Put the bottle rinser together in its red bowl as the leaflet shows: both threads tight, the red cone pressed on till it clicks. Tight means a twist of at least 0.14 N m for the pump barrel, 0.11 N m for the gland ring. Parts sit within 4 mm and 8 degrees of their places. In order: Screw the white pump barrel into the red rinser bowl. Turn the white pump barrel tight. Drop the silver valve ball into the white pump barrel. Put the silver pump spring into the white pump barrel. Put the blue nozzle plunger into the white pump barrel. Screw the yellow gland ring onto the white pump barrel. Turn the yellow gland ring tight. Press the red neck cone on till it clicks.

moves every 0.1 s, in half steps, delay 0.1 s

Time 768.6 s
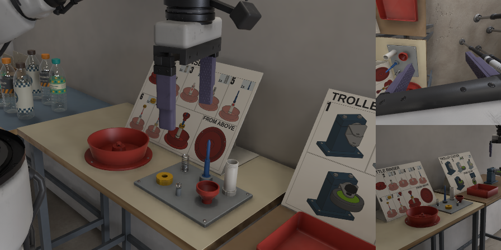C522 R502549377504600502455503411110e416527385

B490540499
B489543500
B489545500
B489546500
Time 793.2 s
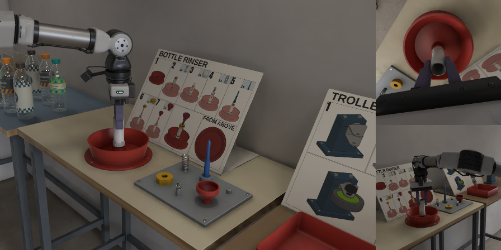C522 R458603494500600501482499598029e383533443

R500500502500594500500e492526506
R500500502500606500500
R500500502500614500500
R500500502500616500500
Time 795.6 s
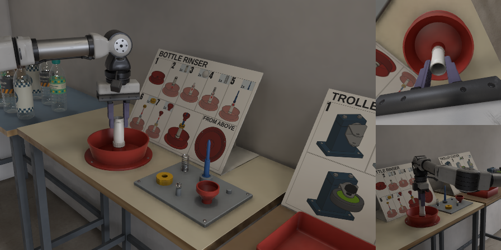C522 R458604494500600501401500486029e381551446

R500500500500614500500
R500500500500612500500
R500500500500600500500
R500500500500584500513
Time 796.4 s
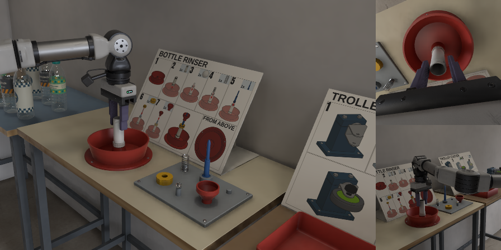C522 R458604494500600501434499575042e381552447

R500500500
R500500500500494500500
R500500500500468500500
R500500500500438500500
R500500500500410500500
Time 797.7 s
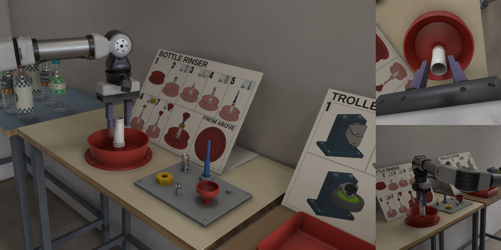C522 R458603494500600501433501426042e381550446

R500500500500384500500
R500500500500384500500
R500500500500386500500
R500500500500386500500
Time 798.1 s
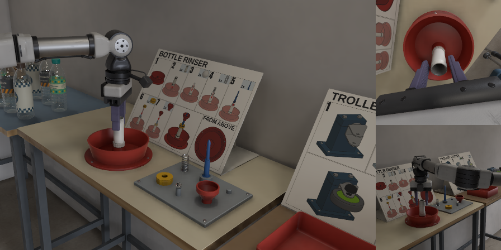C522 R458604494500600501508501400042e381547446

R500500500502384500500
R500500500502384500500
R500500500500386500500
R500500500500386498500e498494498
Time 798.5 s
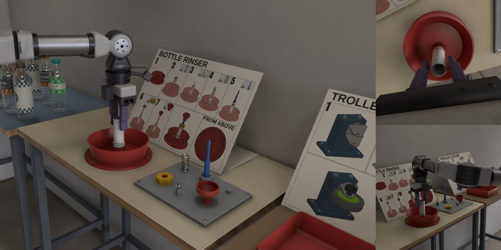C522 R458604494500600501577501436042e381544446

R500500500500384498500
R500500500500384500500
R500500500500384500500
R500500500500386500500
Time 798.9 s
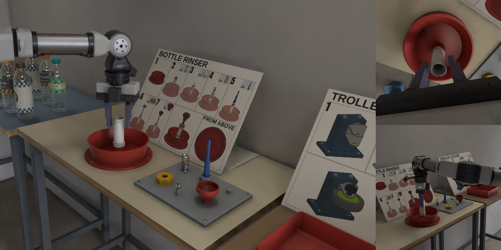C522 R458604494500600501599500512042e382542445

R500500500500386500500
R500498500500384500500
R500500500500384500500e504486498
R500500500500384500500
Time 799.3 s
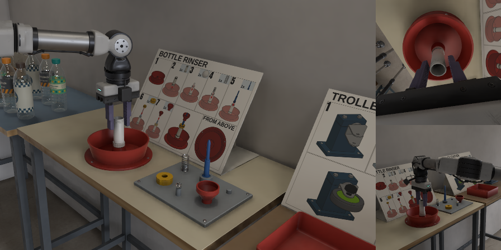C522 R458604494500600501552499585042e382538444

R500500500500388500500
R500500500500400500500
R500500500500418500500
R500500500500450500500
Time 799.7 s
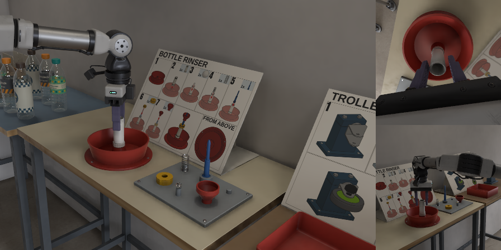C522 R458604494500600501491499600042e383535444

hold
hold
R500500500498500500476
hold
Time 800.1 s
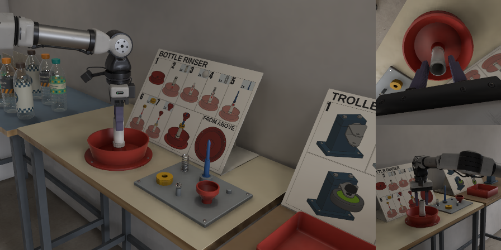C522 R458604494500600502476499597042e383534444

hold
hold
hold
hold
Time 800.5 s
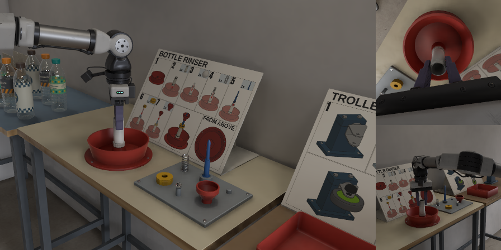C522 R458604494500600501476499597029e383534444

hold
hold
R500500502502534500500
R500500502502568500500
R500500502500596500500
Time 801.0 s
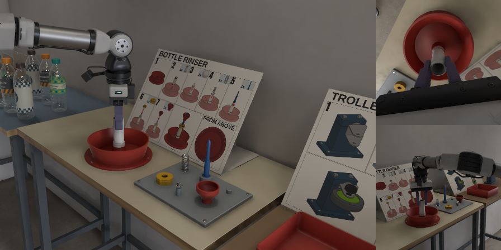C522 R458604494500600501498499600029e383535444

R500500502500610500500
R500500502500618498500
R500500502500618498500
R500500502500618500500
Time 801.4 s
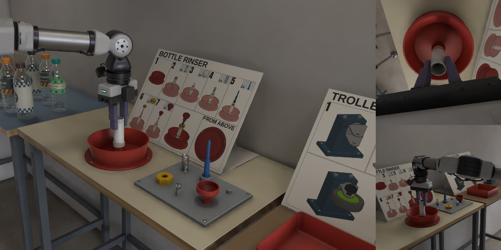C522 R458604494500600501576500565029e382539445

R500500502500620500500
R500500502500620500500
R500500502500618500500
R500500502500618500500
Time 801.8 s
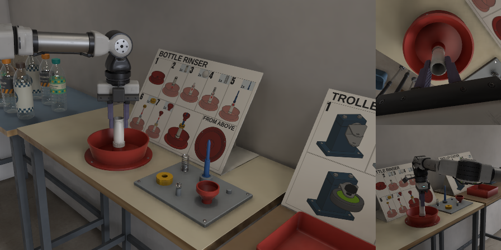C522 R458604494500600501599500489029e381542445

R500500504500618500500
R500500502500620500500
R500500502500620500500
R500500502500618500500
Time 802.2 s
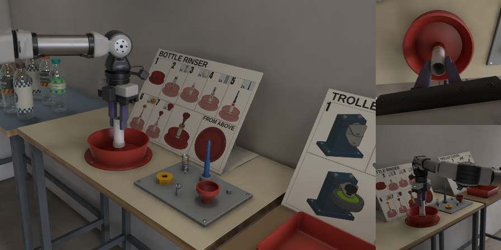C522 R458604494500600501567501426029e381545446

R502500502500618500500
R502500502500618500500
R502500502500618500500
R500500502500606500500
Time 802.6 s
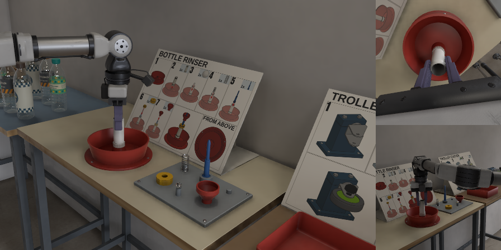C522 R458604494500600501484501401030e381548446

R500500502500588500500
R498500502500554500500
hold
hold
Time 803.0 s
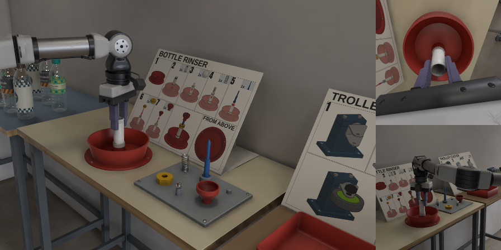C522 R458604494500600501454501411029e381549446

hold
R498500502500500500514
hold
hold
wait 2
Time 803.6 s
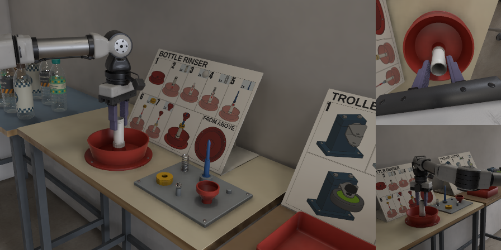C522 R458604494500600501454501411042e381549446

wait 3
R500482500
R500462500500500500484
R502444496
R507440488500498498500
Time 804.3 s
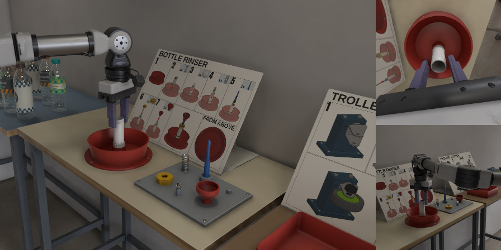C522 R458599494500600501454501411041e381546446

R518448465498488494500
R531464442495478488500
R534484430493470482500e476510493
R534494434491468478500
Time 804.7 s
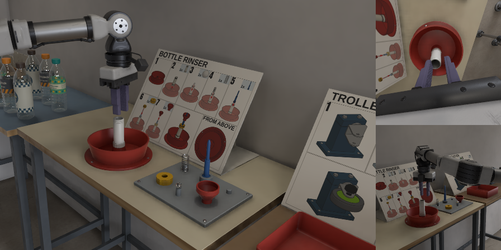C522 R464590484508600499466502406026e379543444

R533502438491466478500
R535506440493466478500
R535510440497466478500
R533510440497466478500
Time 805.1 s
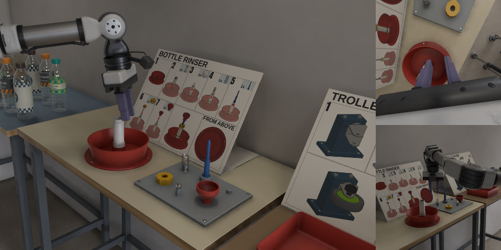C522 R471591472524597499489501401026e372547442

R531512442499466478500
R533514442501466476500
R533516442501466476500
R533516444501466478500
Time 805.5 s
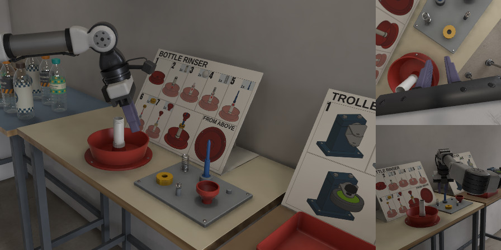C522 R477593461537593505510502401026e366550440

R535518446503466478500
R535520446507464480500e496510500
R535522446507464480500
R535522448507466480500
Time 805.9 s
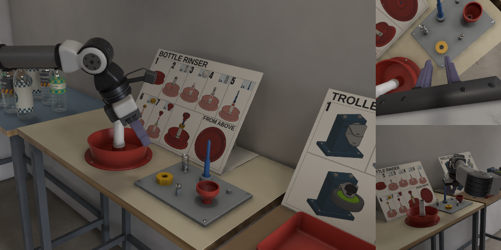C522 R484596450548586519534501406026e366552440

R535526450509466479500
R537528450511466481500
R543536451511468483500
R546540459509472485500
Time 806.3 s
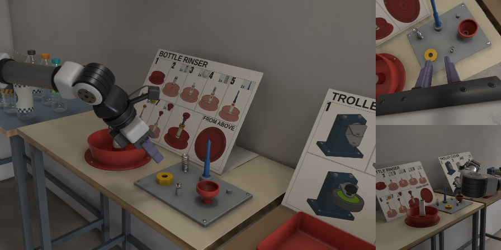C522 R493603438552576537557501418026e376556445

R539536476505482490500
R526528491504492494500
R512516501
hold
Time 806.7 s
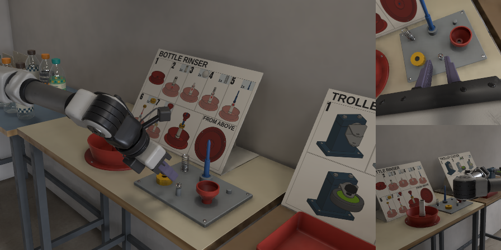C522 R498609435553573544564500423026e386561449

hold
R500500500
hold
R506506502
R512516507
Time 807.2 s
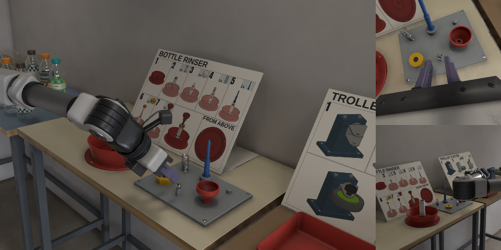C522 R499609436553572544564500423026e386562449

R519524511
R521528515
R521526513
R517524513
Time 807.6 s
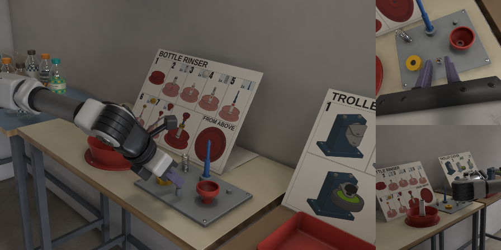C522 R502614438553573544564500423026e389565450

R510516507
R504508504
hold
hold
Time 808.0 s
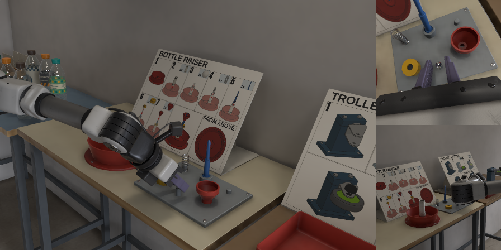C522 R504617439553573544563500423026e390566450

R500500500500500502473
hold
R500500500500500500500
hold
R500500500
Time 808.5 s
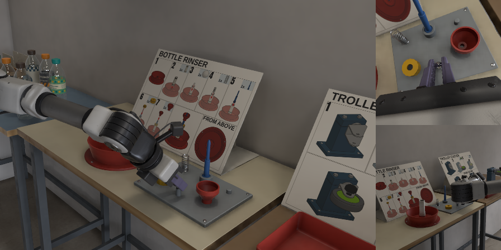C522 R504617439553573544563501423013e391566450

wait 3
R500482500
R496462504
R481440523500494500500
R465432546500488500500
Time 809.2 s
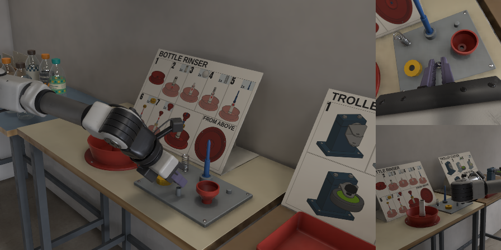C522 R504612440553573544564500423012e389562449

R450434565500482500500
R442444573500478500500
R438454580500476500500e439472477
R436458582500476500500e443474475
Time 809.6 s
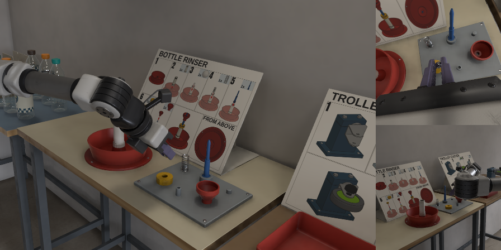C522 R492598455546573551575500433012e377556445

R435464584502476500500e444474473
R433468584502474500500e451484475
R433472586500474500500e457488476
R433476586500474500500
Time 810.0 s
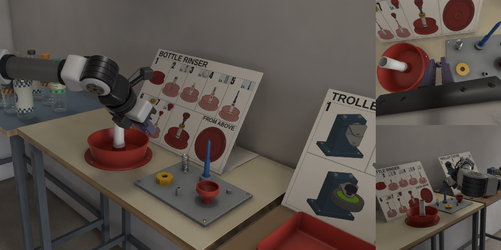C522 R480592470537572558584500446012e366552440

R431484586500476500500
R431492584500476500500
R436502578500480500500
R448514567502486500500
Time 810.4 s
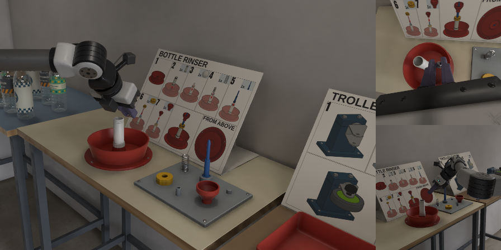C522 R466589487527573563592500460012e360553436

R466524544502492500500
R483526523
R492518508
hold
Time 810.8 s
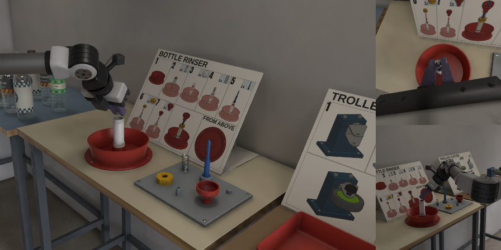C522 R459594495524572565594500465012e357556435

hold
hold
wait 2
R502500500
hold
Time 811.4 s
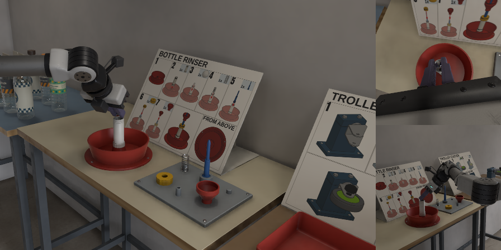C522 R459594495524572565594500465012e357556435

hold
hold
R500498500500498500515
hold
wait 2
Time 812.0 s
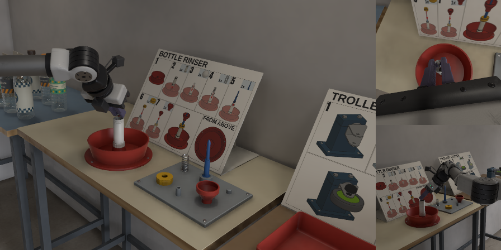C522 R459594495523572565594500466014e358556435

hold
hold
hold
hold
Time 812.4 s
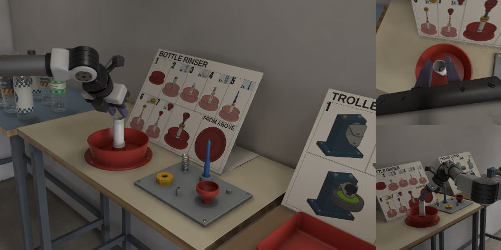C522 R459594495523572565594500466027e358556435

hold
hold
R499486490
R503472478500502500500
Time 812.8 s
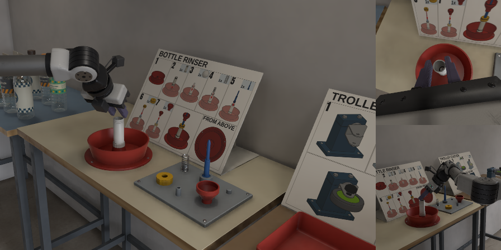C522 R459593494523572565594500466027e358555435

R524470459500508500500
R549480443500512500513e523478513
R574498432502518500500
R584512431504522500500
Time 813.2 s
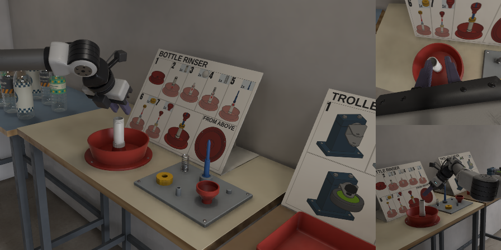C522 R466589486527572564592500460027e361551437

R590524435502524498500
R593530439502524498500
R593536443502526498500
R591540447502526498500
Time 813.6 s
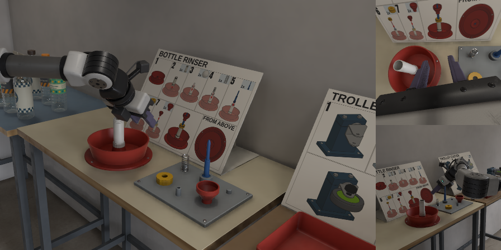C522 R487595472540570559583501444040e373555444

R584544457502522498500
R574544470502518498500
R553538485
R534528498
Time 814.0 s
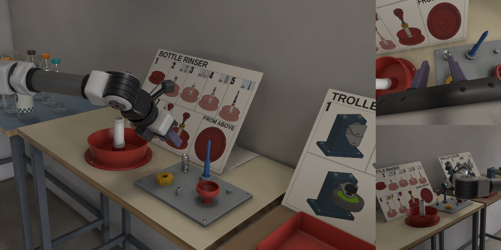C522 R501602465547569554575501434040e384561448

R514516501500502500500e512502505
R504506502
hold
hold
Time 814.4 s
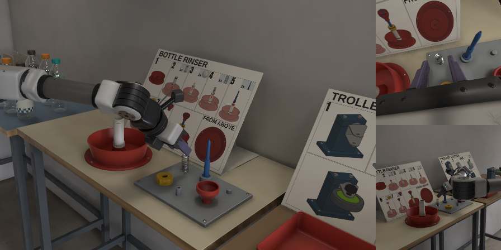C522 R504605465548569554574501433040e386561449

hold
hold
R506512508
R513526515
R517534519
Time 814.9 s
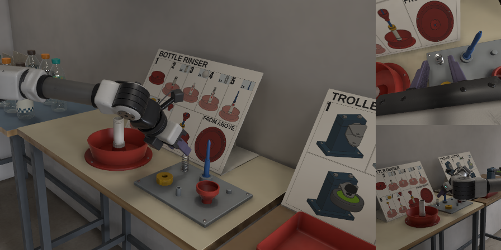C522 R505608467548569554574501433040e387563449

R517532519500500498500
R515526515
R511522513
R506512508
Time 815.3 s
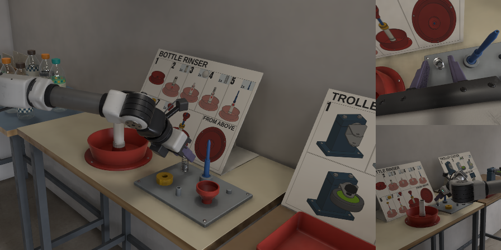C522 R508613470548569554574500433040e389566449

hold
hold
R500500500500500500469
hold
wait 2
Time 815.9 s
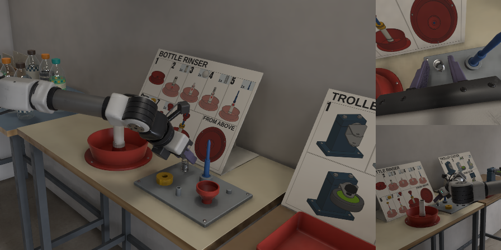C522 R508614471548569554574500433026e390567449

hold
hold
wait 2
R500482500
R500462500
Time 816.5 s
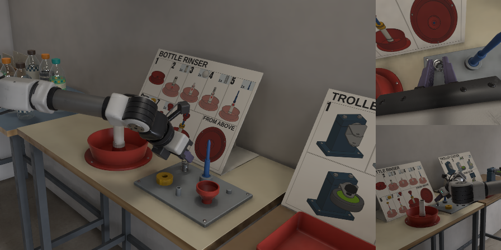C522 R508613471548569554574500433019e390566449

R492442504
R479432511500496500500
R455426525500488500500e463448490
R434428534500482500500e453450485
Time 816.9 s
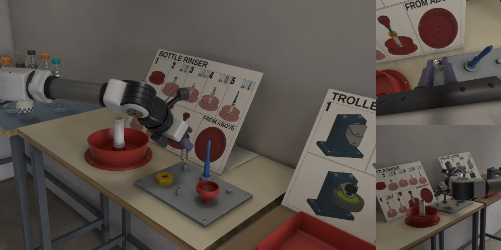C522 R505602472547569555576500435019e386559449

R420434541500480500500
R414438545500478500500
R409450547500476502500
R407452547500476502500
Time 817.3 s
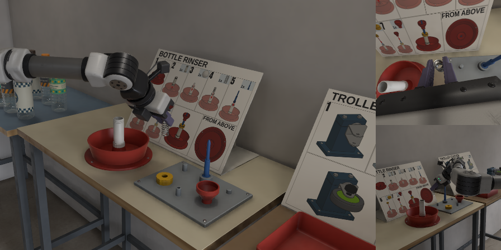C522 R489589480539569561584500446019e374552444

R407458549500478500500
R407464549500478500500
R411478547500480500500
R420492541500484500500
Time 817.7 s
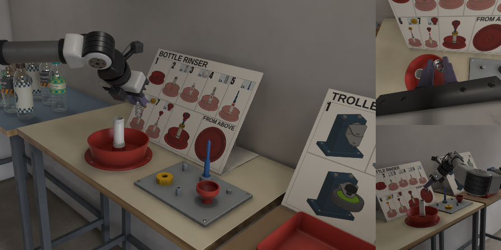C522 R470581490529569566592500460019e362549437

R444510529500490500500
R469518516e481506487
R488516507e494500494
hold
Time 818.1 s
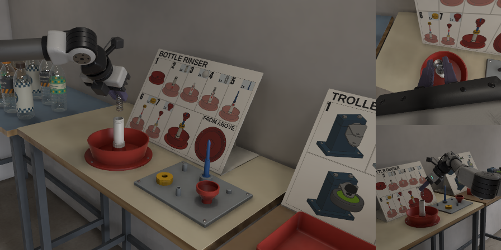C522 R459582495525569568594500466019e357550434

hold
hold
R500514500
R500526500
R500538500500502502500
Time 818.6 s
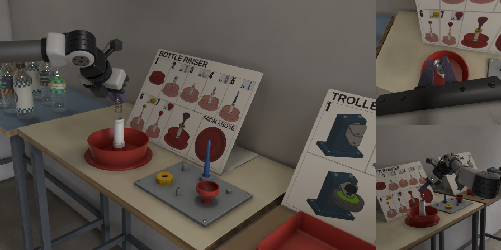C522 R459584495525569568594500466019e357552434

R500540500
R500540500
R500536500
R500522500
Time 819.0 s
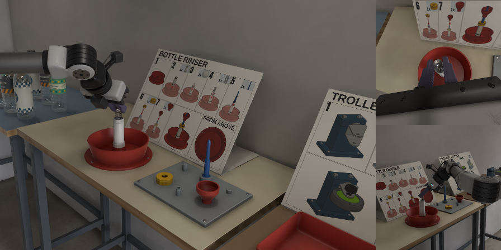C522 R459593495525569568594501465019e357556434

hold
R500500500
hold
hold
R500500500500500500513
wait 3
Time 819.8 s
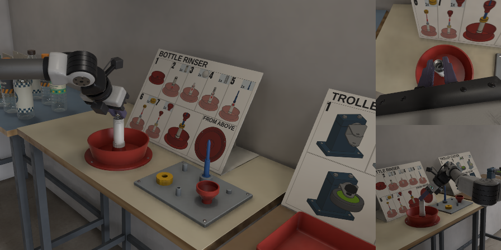C522 R459594495525569568594501465019e357556434

hold
hold
hold
hold
R497484490
